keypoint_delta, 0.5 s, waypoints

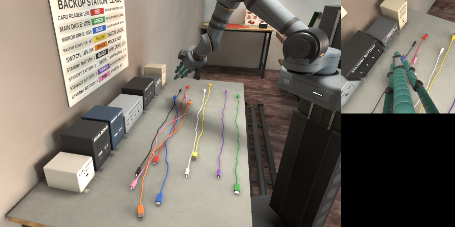R 45 398 1225, -39 67 63, 56 -37 74, 30. Base. Camera 552, 1 45 89, 100 -1 0

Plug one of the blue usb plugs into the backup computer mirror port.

R444595532572504542600504506 B500500500
